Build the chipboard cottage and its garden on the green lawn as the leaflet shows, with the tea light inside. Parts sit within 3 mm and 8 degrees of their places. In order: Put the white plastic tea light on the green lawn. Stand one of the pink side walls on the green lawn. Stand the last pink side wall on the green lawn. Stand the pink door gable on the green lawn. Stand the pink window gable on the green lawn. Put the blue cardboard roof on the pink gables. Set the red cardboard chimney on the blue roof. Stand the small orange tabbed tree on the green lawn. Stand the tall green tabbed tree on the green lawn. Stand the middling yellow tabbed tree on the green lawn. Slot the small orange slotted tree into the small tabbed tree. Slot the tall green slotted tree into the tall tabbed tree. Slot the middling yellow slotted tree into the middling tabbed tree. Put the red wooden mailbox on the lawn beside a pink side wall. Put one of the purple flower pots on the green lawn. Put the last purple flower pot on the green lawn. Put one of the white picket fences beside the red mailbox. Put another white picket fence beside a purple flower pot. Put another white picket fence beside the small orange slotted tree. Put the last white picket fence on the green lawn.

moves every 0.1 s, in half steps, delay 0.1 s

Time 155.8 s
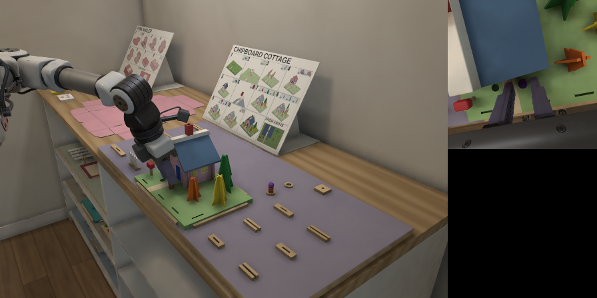C526 R470611439524595520559502419026e374551466

R508388502e508446498
R539398501e546448508
R576422500
R607462499
R621496498501500497500
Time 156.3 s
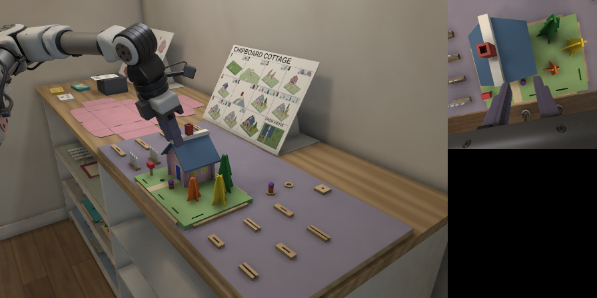C526 R477587439524595519559502419032e382538467

R624520499
R624532499
R624538499
R623542497499500498500
R619550499
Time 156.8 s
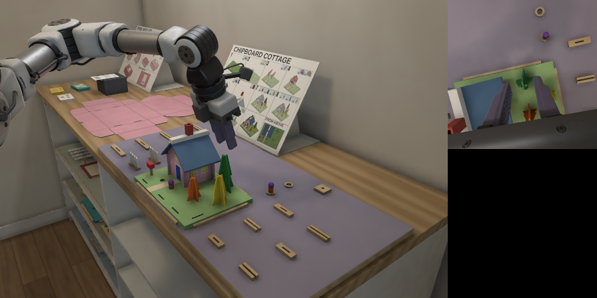C526 R504589438524595520559501419032e413537469

R608560500501500497500e594540483
R578572499
R541578500
R516564500
R503542501
